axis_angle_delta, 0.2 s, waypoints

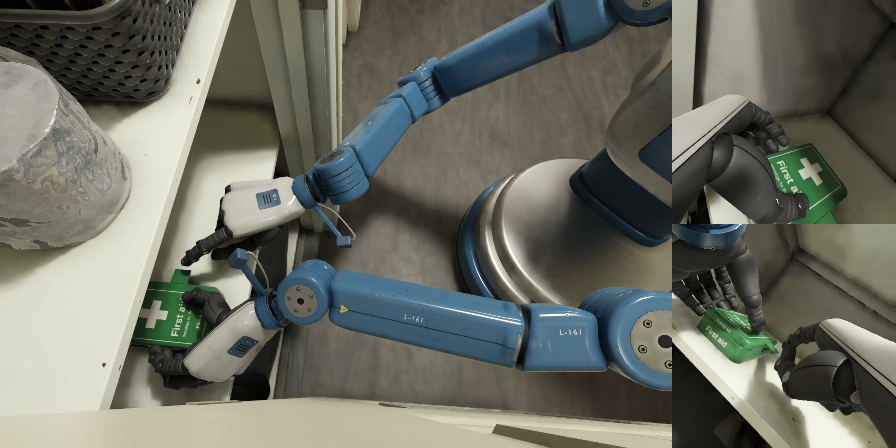R 820 -471 26, 51 -21 -84, 77 -32 55, 0, tips 46 111 134, 41 156 172, 8 57 91, -14 54 84, -31 53 77. L 975 -395 64, 38 -74 -55, -87 -49 5, 79, tips 23 -16 176, 30 -116 178, 6 -117 178, -18 -118 173, -39 -121 155. Camera 822 -124 745, -25 -33 -91, -77 63 -1

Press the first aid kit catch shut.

right position: 0.4 -0.2 -0.2; thumb: 0.0 0.0 0.0; middle: 0.0 0.0 0.0; ring: 0.0 0.0 0.0; little: 0.0 -0.1 0.1
left position: 0.0 0.0 -0.2; rotation: 0.76 -0.63 -0.15 0.4; gripper: 7.5; thumb: -0.3 -0.3 0.0; index: 0.0 0.3 0.0; middle: 0.0 0.4 0.0; ring: 0.0 0.3 0.0; little: 0.0 0.3 0.0
